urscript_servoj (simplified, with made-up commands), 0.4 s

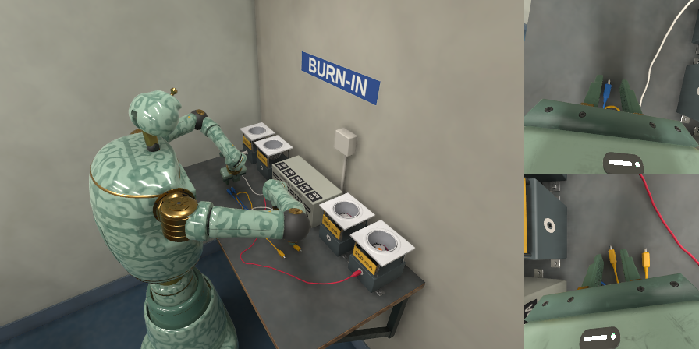R joints 91 33 -106 107 107 -124 19, 460 -228 51, 12 -48 -87, -97 -22 -1, 32. L joints 92 36 -108 117 117 -129 39, 399 241 54, 1 50 -86, 100 -1 1, 32. Torso joints 308. Base. Camera 2 -914 960, 36 73 -59, 88 -47 -5
right: servoj([1.5901, 0.5754, -1.8561, 1.8752, 1.8736, -2.1586, 0.3236])
right: rq_move(182)
left: servoj([1.6009, 0.6359, -1.8916, 2.0373, 2.0380, -2.2478, 0.6840])
left: rq_move(182)
set_torso([0.308])
set_base([0.000, 0.000, 0.0000])

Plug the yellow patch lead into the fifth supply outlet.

right: servoj([1.5445, 0.5665, -1.8538, 1.8344, 1.8197, -2.1301, 0.3006])
left: servoj([1.5460, 0.6735, -1.8838, 2.0285, 1.9565, -2.2293, 0.6336])
set_base([0.000, 0.000, 0.0001])
